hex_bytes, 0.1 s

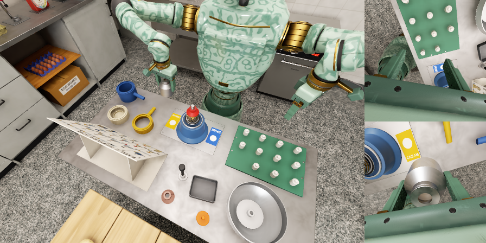R -97 559 597, 1 100 1, -86 0 52, 69. L 372 461 355, 0 100 0, -82 0 -57, 73. Base. Camera 758, -3 82 57, 100 4 0

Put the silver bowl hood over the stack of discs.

83D71176B80080080076C800800800800800800557800800800
